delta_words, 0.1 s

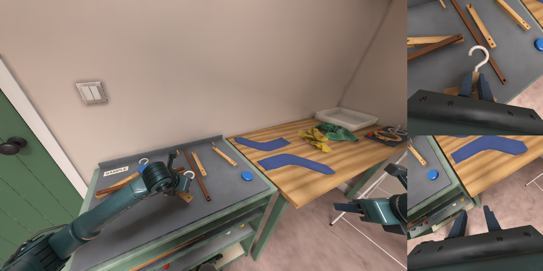R 420 383 232, -4 82 58, 100 0 6, 38. L -83 448 365, 19 82 55, 95 0 -32, 15. Base. Camera 536, 0 52 86, 100 0 0

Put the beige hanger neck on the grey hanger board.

R right 0 L left 36 down 3 near 9 ccw 10 close 14 B500500500
